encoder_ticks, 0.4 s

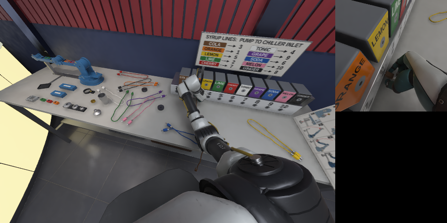R joints 34 20 72 -15 -95 129, 547 -504 44, 54 -11 -84, -58 -77 -27, 9, tips 14 30 124, 15 66 126, 7 43 70, -10 42 63, -22 40 57. Torso joints 353. Base. Head -25 48. Camera 79 -38 600, 58 -28 -76, -42 -91 1
2437,2278,2865,1874,972,3511,9,14,30,124,15,66,126,7,43,70,-10,42,63,-22,40,57,353,0,0,2048,1764,2594

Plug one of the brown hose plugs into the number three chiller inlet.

2342,2308,2987,1923,1013,3447,9,13,30,124,15,64,126,6,43,72,-10,40,64,-22,40,58,353,0,0,2048,1764,2594
